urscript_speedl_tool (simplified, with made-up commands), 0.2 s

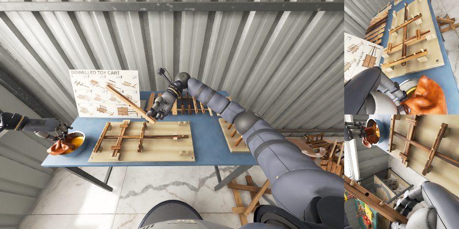R -92 322 298, -41 -15 -90, -47 88 7, 12, tips 15 33 124, 24 60 125, 6 60 125, -10 43 56, -22 42 51. L -532 482 295, 0 100 0, -90 0 -43, 0, tips 15 -38 125, 21 -51 126, 5 -49 126, -12 -46 122, -28 -88 110. Base. Camera 579, 0 73 69, 100 0 0

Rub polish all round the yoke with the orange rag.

right: speedl(in_tool([0.000, 0.000, 0.000, 0.00, 0.00, 0.00]), a=5)
right: rq_move(254)
right: set_thumb([0.000, 0.000, 0.000])
right: set_index([0.000, 0.000, 0.000])
right: set_middle([0.000, 0.000, 0.000])
right: set_ring([0.000, 0.000, 0.000])
right: set_little([0.000, 0.000, 0.000])
left: speedl(in_tool([0.030, -0.042, -0.179, 0.04, -0.09, 0.17]), a=5)
left: rq_move(255)
left: set_thumb([0.000, 0.000, 0.000])
left: set_index([0.000, 0.000, 0.000])
left: set_middle([0.000, 0.000, 0.000])
left: set_ring([0.000, 0.000, 0.000])
left: set_little([0.000, 0.000, 0.000])
set_base([0.000, 0.000, 0.00])
